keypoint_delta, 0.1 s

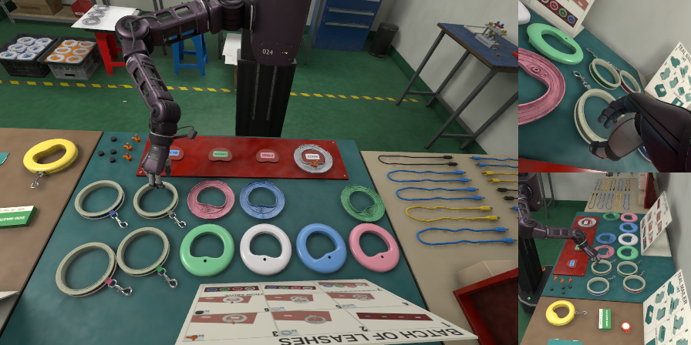R -225 608 447, 1 100 0, -29 0 -96, 28, tips 12 19 105, 20 60 105, 6 60 105, -8 33 56, -18 33 50. Base. Camera 648, 8 77 63, 100 -10 0

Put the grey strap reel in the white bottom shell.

R501503502499500500498500500t500499500i500501500m500501500r500501499l500500500 B500500500
